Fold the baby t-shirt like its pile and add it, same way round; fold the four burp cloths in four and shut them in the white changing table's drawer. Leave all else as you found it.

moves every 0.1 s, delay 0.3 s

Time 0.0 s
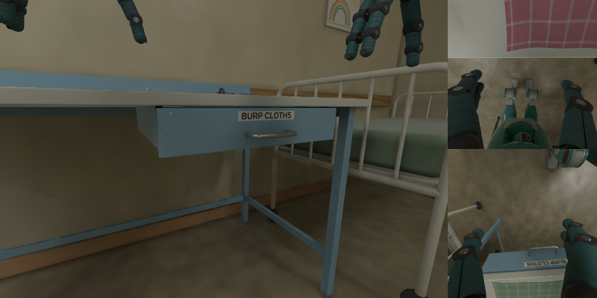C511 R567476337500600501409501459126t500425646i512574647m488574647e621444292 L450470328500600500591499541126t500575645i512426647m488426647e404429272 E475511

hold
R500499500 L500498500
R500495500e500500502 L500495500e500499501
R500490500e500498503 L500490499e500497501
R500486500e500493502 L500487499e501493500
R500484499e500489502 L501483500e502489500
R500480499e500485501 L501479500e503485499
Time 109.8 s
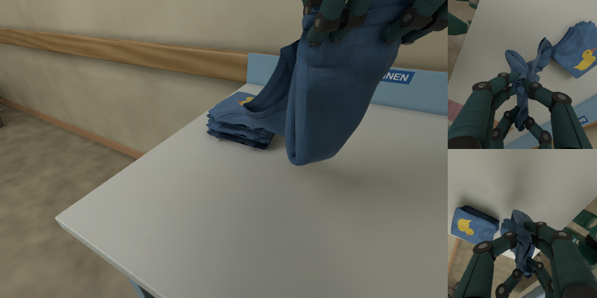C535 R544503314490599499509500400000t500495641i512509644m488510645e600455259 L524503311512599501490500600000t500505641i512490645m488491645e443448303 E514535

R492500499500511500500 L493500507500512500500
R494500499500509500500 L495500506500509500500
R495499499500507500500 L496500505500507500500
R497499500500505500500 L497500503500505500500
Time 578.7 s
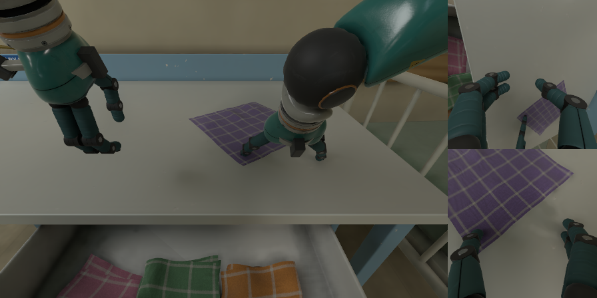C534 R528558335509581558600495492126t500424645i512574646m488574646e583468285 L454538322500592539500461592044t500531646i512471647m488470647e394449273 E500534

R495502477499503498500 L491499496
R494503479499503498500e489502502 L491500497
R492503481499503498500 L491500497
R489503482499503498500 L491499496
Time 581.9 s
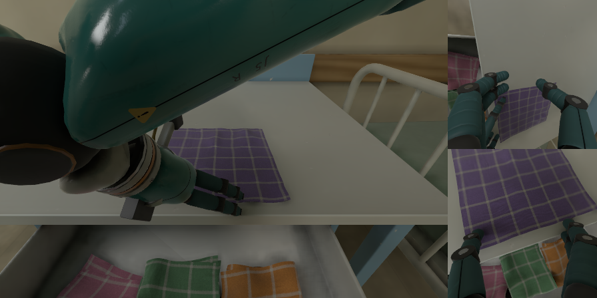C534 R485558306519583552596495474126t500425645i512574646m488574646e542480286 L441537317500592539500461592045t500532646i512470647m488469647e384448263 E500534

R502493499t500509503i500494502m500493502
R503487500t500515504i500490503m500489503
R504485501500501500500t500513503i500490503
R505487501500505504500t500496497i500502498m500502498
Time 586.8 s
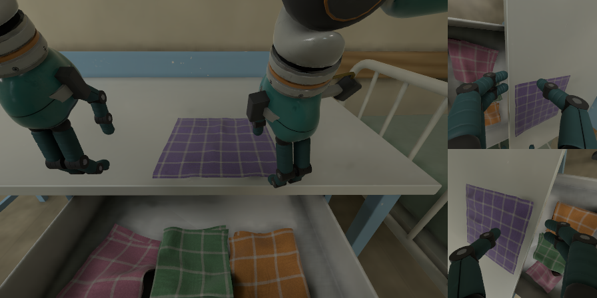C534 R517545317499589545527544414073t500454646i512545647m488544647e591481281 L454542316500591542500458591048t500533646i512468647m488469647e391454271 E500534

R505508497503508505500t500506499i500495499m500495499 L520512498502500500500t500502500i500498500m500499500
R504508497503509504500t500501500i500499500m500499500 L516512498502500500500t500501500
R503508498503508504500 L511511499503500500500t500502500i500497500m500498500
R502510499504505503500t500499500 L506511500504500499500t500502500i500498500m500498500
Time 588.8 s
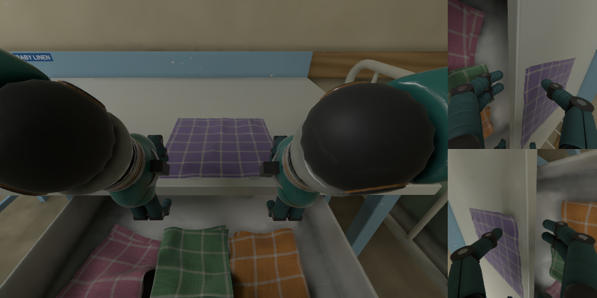C534 R522561318500576565500565424066t500458646i512541647m488541647e595498273 L472561317500576565500435576063t500541646i512461647m488461646e409476282 E500534

R501511503 L500511501
R501509502 L500509500
R500506502 L500506500
R500503500 L500503500
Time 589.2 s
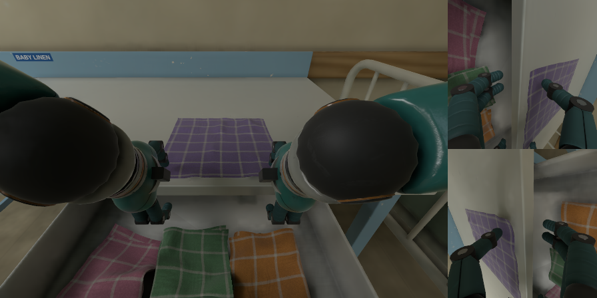C534 R523565319500576565500565424067t500457646i512542647m488541647e594499273 L471565318500576565500435576063t500541646i512460647m488461646e409478281 E500534

Ri500499500m500499500 Lt500499500
R501502497t500502500m500499500 L500500498
R501502495t500503500 L500500496t500499500i500501500m500501500
R501501492t500504500i500498500m500498500e501499501 L500500494t500496500i500503500m500503500
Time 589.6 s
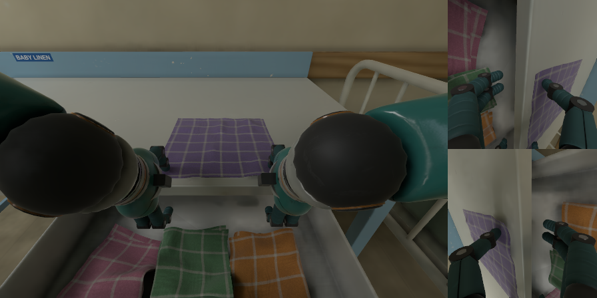C534 R522566319500576565500565424070t500455646i512542647m488542647e594501272 L471567318500576565500435576064t500542646i512460647m488461646e410481281 E500534

R500501490t500501500i500499500m500499500 L500500493t500497500i500502500m500501500
R500501489t500505500i500497500m500497500 L499499492t500496500i500503500m500503500
R501500487t500501500i500499500m500499500e501499500 L499499491t500497500i500501500m500501500
R501500487t500505500i500497500m500497500e500494502 L500500490t500497500i500503500m500503500
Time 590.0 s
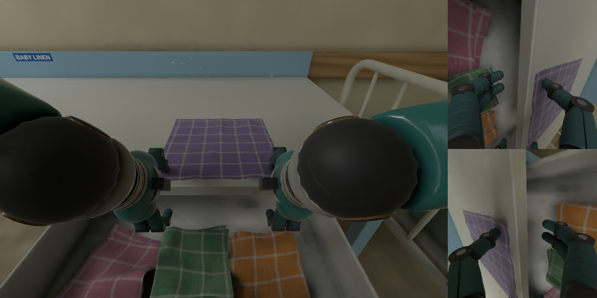C534 R523566317500576565500565424069t500454646i512541647m488540647e594501272 L471567316500576565500435576062t500541646i512462647m488462646e409481281 E500534

R501500488t500503500i500499500m500500499e498493504 L500500491i500501500m500501500
R500500489t500505500m500500499e498493505 L500500492t500496500i500503500m500502500
R501500491i500497500m500497500e498494504 L500500493t500499500i500499500m500499500
R501500495t500501500i500499500m500499501e499496502 L500500496t500498500
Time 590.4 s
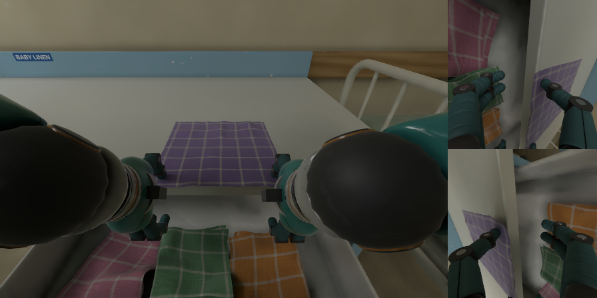C534 R523566312500576565500565424066t500455646i512539647m488538647e594500272 L471566312500576565500435576058t500539646i512464647m488464646e409482281 E500534

Rt500506499i500496499m500496500 Lm500499500
Rt500504500i500502500m500502500
hold
Rt500504500
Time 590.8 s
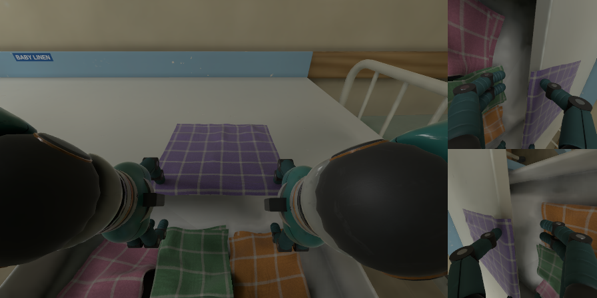C534 R523566308500576565500565424064t500456646i512537647m488537647e594498274 L471566309500576565500435576058t500539646i512464647m488464646e409482280 E500534

Lt500498499
Rt500505500 Lt500497499
Rt500503500i500499500m500499500 Li500501500m500501500
R499499500 L500499500i500502500m500502500
R499496502t500506500i500496500m500496500 L500497499t500494500i500505500m500505500
R499495504t500500501i500495500m500495500 L500496500t500499500i500501500m500501500
R500495504t500498500i500495500m500495500 L500496501t500496500i500504500m500504500
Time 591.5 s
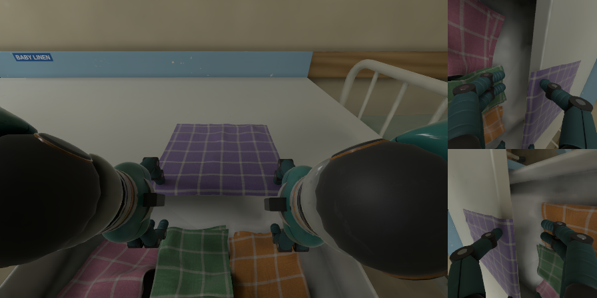C534 R523566309500576565500565424064t500458645i512539647m488539646e594497274 L471566309500576565500435576057t500538645i512464647m488464646e409482280 E500534

R500496503i500495500m500495500 L500497502t500497500i500504500m500504500
R500497503t500501500i500499500m500499500 L500498502i500502500m500502500
R500498503t500505500i500498500m500498500 L500498502t500494499i500505499m500505499
R500499502t500504500i500495500m500496500 L500498503t500499500i500501500m500501500e502495502
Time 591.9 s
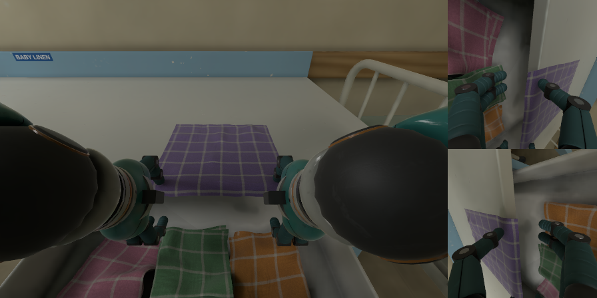C534 R523564310500576564500564424058t500459646i512534647m488534647e594496274 L471565309500576565500435576051t500534645i512467647m488467647e408481280 E500534

R500499502t500511500m500495500 L500498503t500498500i500503500m500503500
R500498502t500512500i500494500m500495500 L500499503t500498501i500503500m500503500
R500498502t500512500i500494500m500495500 L500499503t500496501i500505500m500504500
R500499502t500506500i500494500m500495500 L500499503t500496500i500505500m500504500
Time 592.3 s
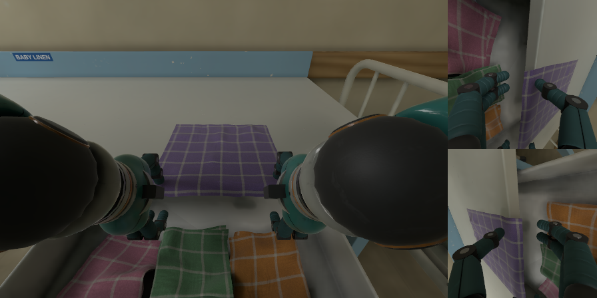C534 R523563311500576565500565424052t500462646i512531647m488531647e594496275 L471564310500576565500435576041t500529645i512471646m488471646e408480281 E500534

R500499502t500506500i500494500m500495500 L500498502t500495500i500505500m500504500
R500499502t500506500i500495500m500495500 L500498502t500495500i500505500m500504500
R500499502t500506500i500495500m500495500 Lt500495500i500505500m500504500
R500499502t500505500i500496500m500495500 L500499502t500495500i500505500m500504500
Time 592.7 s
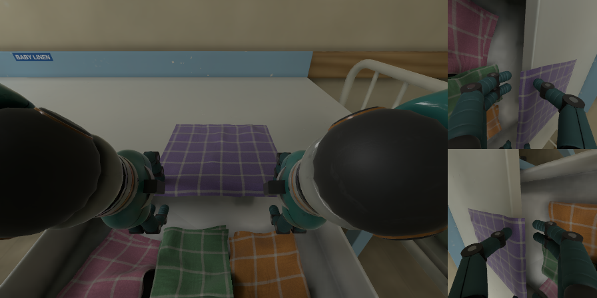C534 R523563311500576564500564424033t500475646i512524647m488525647e594495275 L471563312500576565500435576035t500526645i512475646m488474646e409479281 E500534

R500498501t500504500i500496500m500495500 L500498502t500495500i500505500m500504500
R500498501t500503499i500498499m500499500 L500498501t500495500i500505500m500504500
R500497500t500507498i500495499m500496499 L500497500t500495500i500505500m500504500
R501496500t500510496i500492497m500493497 L500496500t500495500i500505500m500504500
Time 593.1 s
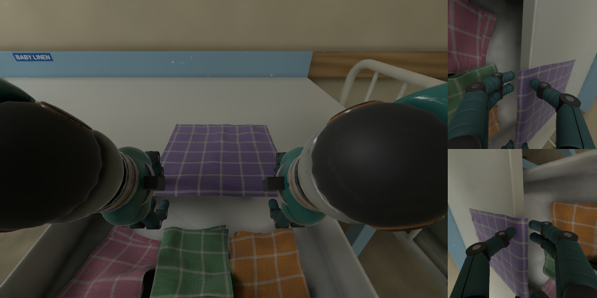C534 R523562312500576565500565424021t500481646i512518647m488519647e594495275 L471562312500576565500435576023t500520645i512481646m488479646e408479281 E500534

R500496500t500510496i500492497m500492497 L500495500t500495500i500505500m500504500
R500496501t500507497i500493498m500494498 L500496501t500495500i500505500m500504500
R500496501t500504499 L500497501t500495500i500505500m500504500
R500498500m500498500 L500498500t500495500i500505500m500504500
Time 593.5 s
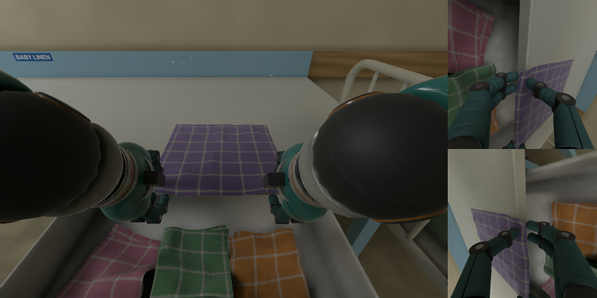C534 R523561313500576565500565424008t500488644i512513646m488514646e594494275 L471561313500576565500435576012t500514645i512487647m488484646e408478281 E500534

Rt500503500i500497500m500498500 Lt500495500i500505500m500504500
Rt500503499i500497499m500497500 Lt500495500i500505500m500504500
R500499500t500504499i500496499 Lt500495500i500505500m500505500
Rm500496499 L500500499t500495499i500507499m500505500
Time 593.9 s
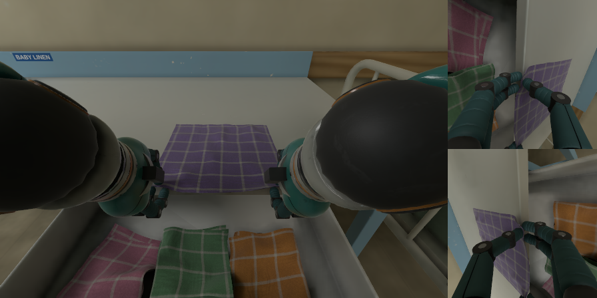C534 R523559313500576564500564424000t500494642i512508644m488510644e595493275 L471560313500576565500435576001t500508645i512492647m488488646e408477281 E500534

R500500500 Lt500498499m500505500
Rt500505498i500495498m500496499 L500500500i500504498m500506499
Lm500507499
Lt500495498i500505498m500503499
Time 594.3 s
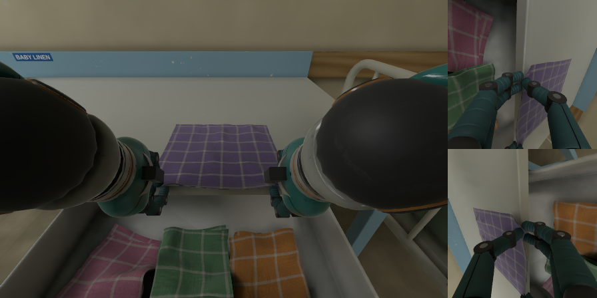C534 R523559313500576565500565424000t500494643i512508645m488508645e595493276 L471559312500576565500435576000t500506647i512494648m488492647e408477281 E500534

Lt500491496i500508496m500505497
Lt500487494i500511495m500507496
R500497499498500500500 L500497499498500501500t500486493i500512495m500509496
R500492498495500500500 L500492498495500501500
R500489497494500500500 L500489497493500500500
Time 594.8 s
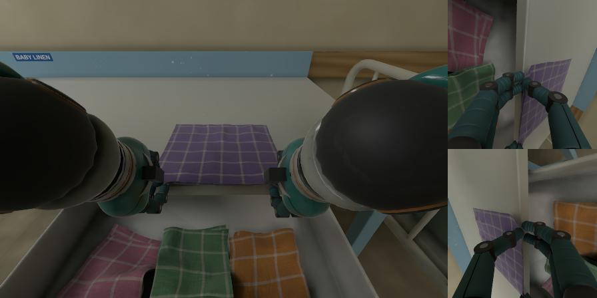C534 R523559313500576565500565424000t500495643i512508645m488508645e595493275 L471559313500576565500435576000t500507647i512495648m488495647e408477281 E500534

R500489496493500500500e501486504 L499488496493500500500e497482500
R500488495493501500500 L499487495493500500500e497481500
R500487495493501500500 L500486495493500500500e497482500
R500487494492500500500 L500486494493500500500e497484499
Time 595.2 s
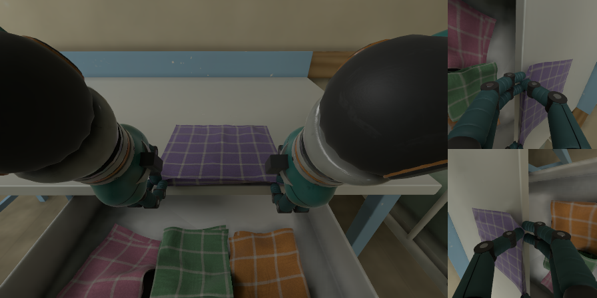C534 R523556311500581559500559419000t500495643i512508645m488508645e595490276 L471556311500581559500441581000t500505646i512497647m488496646e407473281 E500534

R500484493492500500500 L500484492492500500500e496483498
R500483491492500500500 L500483491491500500500e497481498
R500483489491500500500 L500484490491500500500e497482498
R500483490491500500500 L500484490491500500500
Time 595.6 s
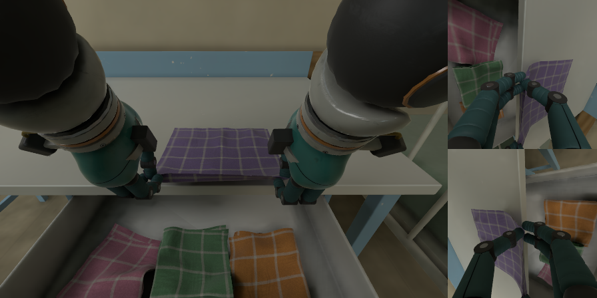C534 R523550309500587550500550413000t500494643i512508645m488508645e596485278 L471550309500587550500450587000t500505646i512497647m488496646e406465281 E500534

R500484492491500500500 L500484492491500500500
R500487494492500500500 L500486494492500500500
R500488497493500500500 L500489496493500501500
R501490498493500499500 L499490497493500501500
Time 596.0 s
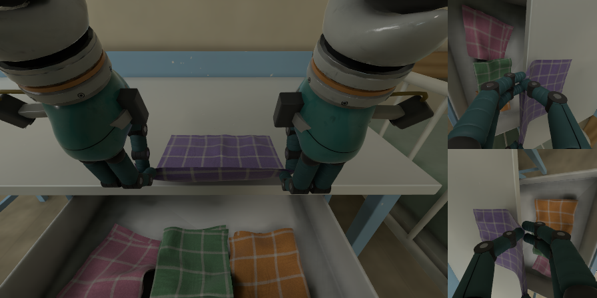C534 R522543304500592538500538408000t500494643i512507645m488508645e597479278 L471543304500593538500462593000t500505646i512498647m488496646e404458280 E500534

R501491499493501499500 L499490499493500500500
R500491502493501500500 L499491502493500500500
R499491506493500500500 L500492506493500500500
R500491511493500500500 L501491512494500500500
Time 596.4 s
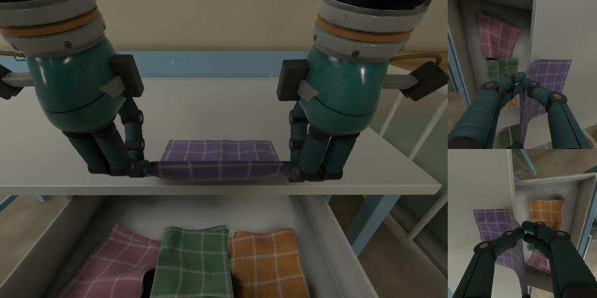C534 R523538302500596528500528404000t500494643i512507645m488508645e597475279 L471538302500596528500472596000t500505646i512498647m488496646e403453279 E500534

R500492515493500500500 L500491516494500500500e505494501
R500492519494500501500 L500492519493500500500e506495502
R500492521494500501500 L500493521493500500500
R500493520494500500500 L500493520494500500500
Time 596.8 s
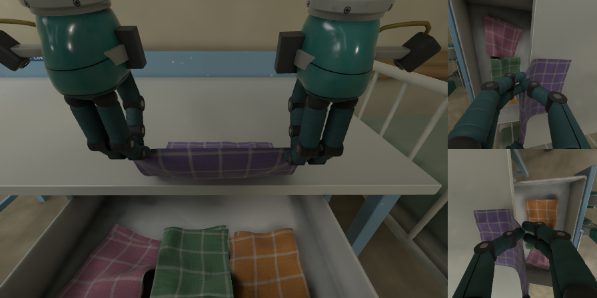C534 R523534305501598517500517402000t500494643i512507645m488508645e596472280 L471534305500598518500482598000t500505646i512498647m488496646e403450279 E500534

R500493518494500500500 L500493518494500500500
R500495512496500500500 L500496512496500500500
R500498505
hold
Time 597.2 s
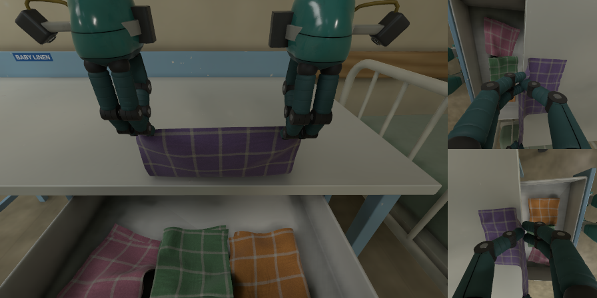C534 R523531314500600508500508400000t500494643i512507645m488508645e593470281 L471531314500600508500492600000t500505646i512498647m488496646e406450280 E500534

hold
hold
hold
hold
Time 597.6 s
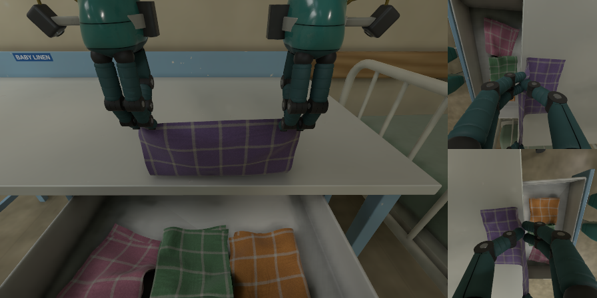C534 R523530316500600505500505400000t500494643i512507645m488508645e591470282 L471530316500600505500495600000t500505646i512498647m488496646e408450281 E500534

hold
R500502506499500500500 L500501506499500500500
R500504513498500500500 L500503512498500500500
R499505516497500500500 L501505515497500500500
R499505516 L501506516
R499505516498500500500 L500506516498500500500
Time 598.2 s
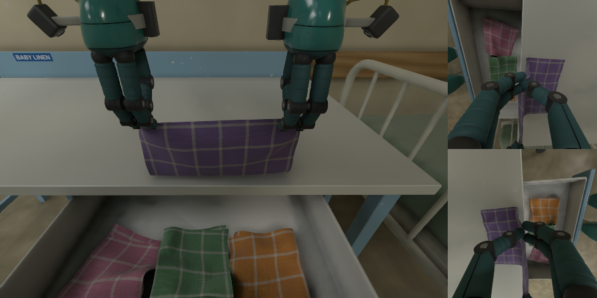C534 R523530317500600505500505400000t500494643i512507645m488508645e591470282 L471530317500600505500495600000t500505646i512498647m488496646e408450281 E500534

R500506517498500500500 L500507516498500500500
R500509518 L500509517
R499512519 L501512518
R499514519 L500515519
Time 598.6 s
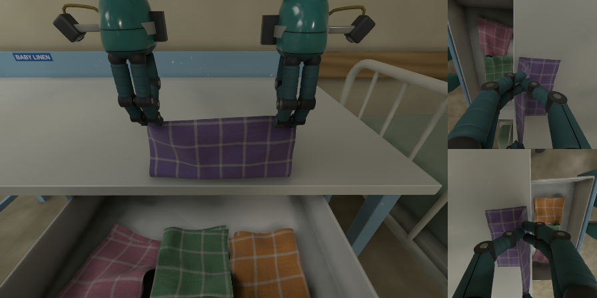C534 R522532324500600501500501400000t500494643i512507645m488508645e586471284 L472532323500600501500499600000t500505646i512498647m488496646e412454283 E500534

R500516519 L500517519
R500518518 L501518519
R500519518 L501519518
R500520518 L500520518
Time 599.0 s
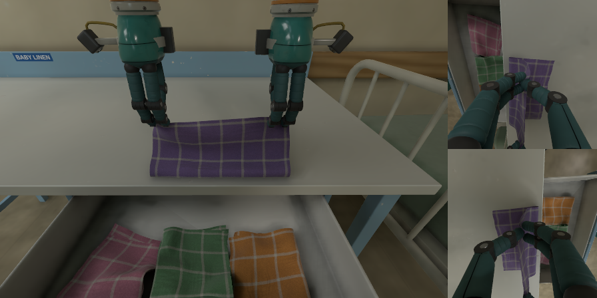C534 R522537332500600500500500400000t500495643i512507645m488508645e581474285 L471537331500600500500500600000t500505646i512498647m488496646e417458285 E500534

R499520517 L500520517
R499519515 L500520515
R500518513 L500518513
R500515509 L500515509
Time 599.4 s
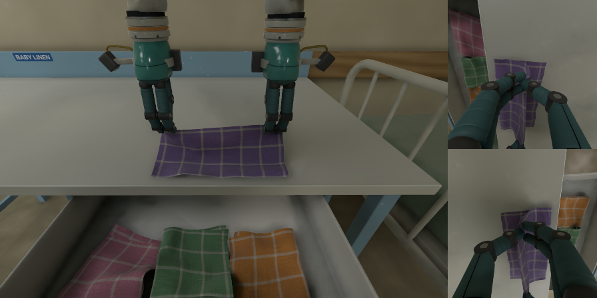C534 R522546340500600500500500400000t500495643i512507645m488508645e574478286 L472546339500600500500500600000t500505646i512498647m488496646e423465287 E500534

R500511506 L501512506
R500508504 L500510504
R500507503 L500508503
R500504502 L500505502
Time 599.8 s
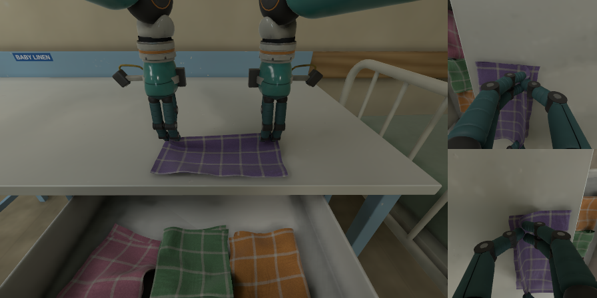C534 R522554345500600500500500400000t500495643i512507645m488508645e567482287 L472554345500600500500500600000t500505646i512498647m488496646e429472288 E500534

hold
hold
R500500500
hold
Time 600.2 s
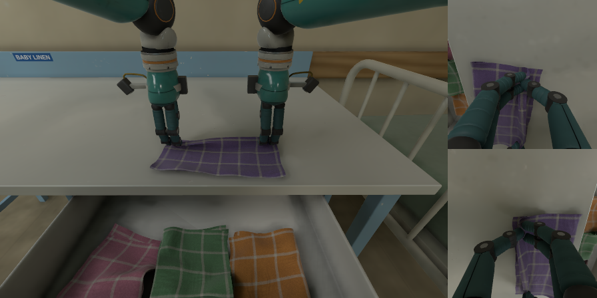C534 R522557347500600500500500400000t500495643i512507645m488508645e564483287 L472557346500600501500499600000t500505646i512498647m488496646e432475288 E500534

L500500502
L500500505
R500500501 L500500507499500500500
L500500507
Rt500504499i500496499m500497499 L500500505t500490495i500507496m500505497
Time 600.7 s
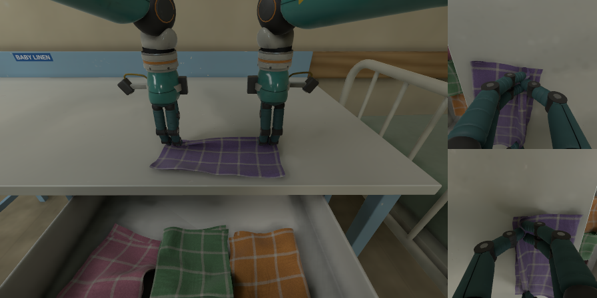C534 R522557347500600500500500400000t500495643i512507645m488508645e564483287 L472557347500600501500499600000t500505646i512498647m488496646e432475288 E500534

Rt500499500i500499500m500500501 Lt500497497i500500498m500499498
Rt500494502i500503501m500503501 Lt500505499i500493500m500494500
Rt500493502i500504501m500504501 Lt500508500i500491500m500493501
Rt500494502 Lt500508500i500491500m500493501
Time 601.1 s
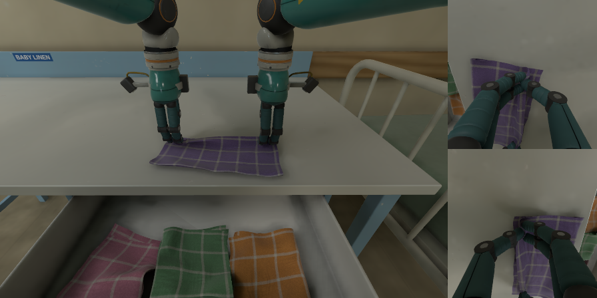C534 R522557347500600500500500400000t500495643i512508645m488508645e564483287 L472557349500600500500500600000t500505646i512498647m488496646e436476288 E500534

Rm500502501 Lt500504500i500495500m500496500
Lt500501500
Rt500499500i500502500m500501500 Lt500501500i500498500m500498500
Rt500497500i500503500m500502500 Lt500502500i500498500m500497500
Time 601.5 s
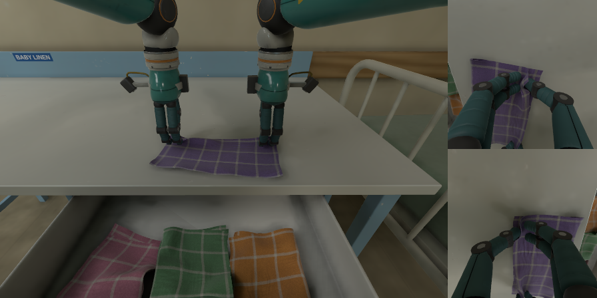C534 R522557347500600500500500400006t500488645i512511646m488512646e564483287 L472557349500600500500500600007t500513645i512489646m488489647e436476288 E500534

hold
Rm500502500
Ri500501500 Lt500502500i500498500m500499500
Rt500497500i500503500m500503500 Lt500503500i500497500m500497500
Rm500503500
hold
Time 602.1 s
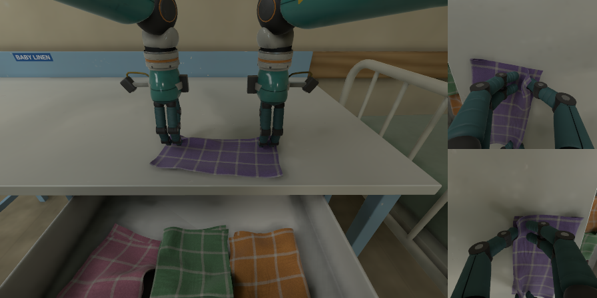C534 R522557347500600500500500400013t500484645i512514646m488514647e564483287 L472557349500600500500500600013t500515645i512486646m488485646e436476288 E500534

Lt500502500i500498500
Rt500497500i500504500m500503500 Lt500503500i500497500m500497500
Rm500503500 Li500497500
hold
Lt500502500i500498500
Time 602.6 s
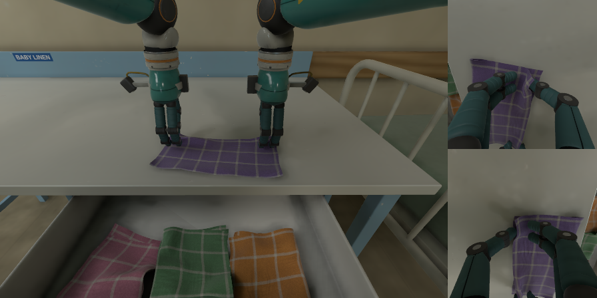C534 R522557347500600500500500400018t500482645i512517646m488517647e564483287 L472557349500600500500500600018t500518645i512483646m488483646e436476288 E500534

R500496501t500495500i500505500m500506500 L500496501t500506500i500494500m500495500
R500490501t500495500 L500490502i500495500
R500486502m500504500 L500485502
R500485502 L500485502
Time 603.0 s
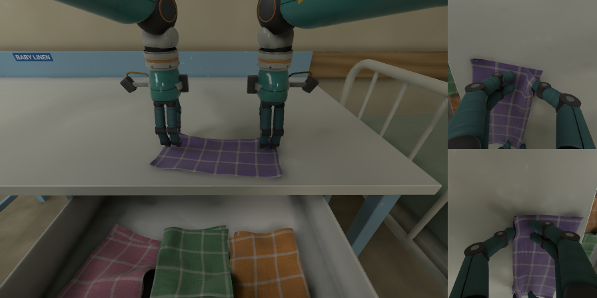C534 R522557347500600500500500400024t500479645i512520646m488520647e564483287 L472557349500600500500500600025t500521645i512480646m488480646e436476288 E500534

R500489501 L500489501
hold
hold
R500500500500499500500t500499500i500501500m500501500 L500500499i500499500m500499500
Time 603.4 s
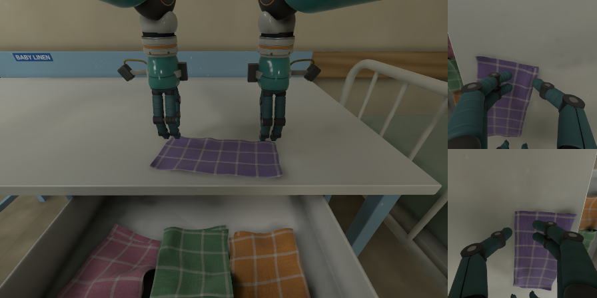C534 R522551348500600500500500400033t500474645i512525646m488525647e564481287 L472551350500600500500500600034t500526645i512475647m488476646e435473288 E500534

R498499499500493500500t500491500i500509500m500509500 L497497495503500500500
R495498498500487500500t500482500i500518500m500518500 L493494490505500500500
R492497497500485500500t500476500i500524500m500524500 L490492487505500500500
R492497497499485500500t500474500i500527500m500527500 L490492485505500500500
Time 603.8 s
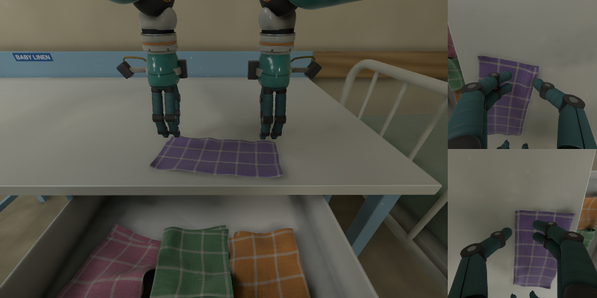C534 R522550348500600500502500400035t500473645i512525646m488525647e565480287 L472550350500600500500500600034t500526645i512475647m488475646e435472288 E500534

R493498497499485500500t500472500i500526500m500527500 L491491484505500500500
R493498497500485500500t500478500i500525499m500521500 L490491484505500500500
R492497497500485500500m500516499 L490491484505500500500e477483492
R492497497500485500500t500492499 L490491484505500500500
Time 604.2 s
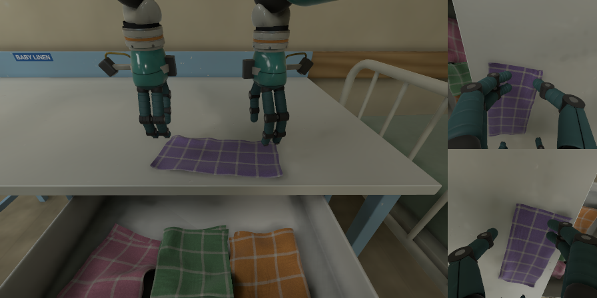C534 R519549347500600500524500403091t500445646i512553647m488553648e564479287 L468547344500600509500491600035t500526645i512474647m488475646e422466287 E500534

R491498497500484500500i500502500 L491492484505500500500
R491499497500484500500t500498500 L492494485505500500500
R491499497499485500500 L493494486505500500500
R492499497499486500500 L493496487505500500500
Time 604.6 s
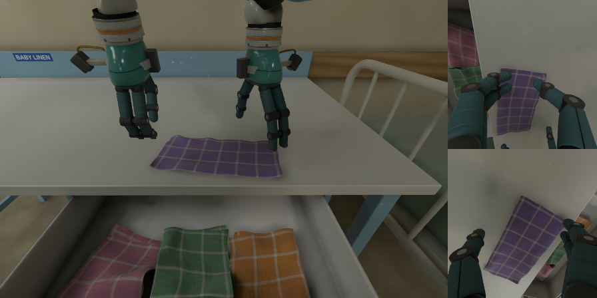C534 R515548345500600500545500411126t500426646i512574646m488574647e562478288 L463543337500599517500483599035t500526645i512474647m488475646e411459283 E500534

R492499497500486501500 L494498487505500500500
R491500497500487501500 L495498488505500500500
R490501497500488500500 L496498489504500500500
R488501496500488500500 L496498489504500500500
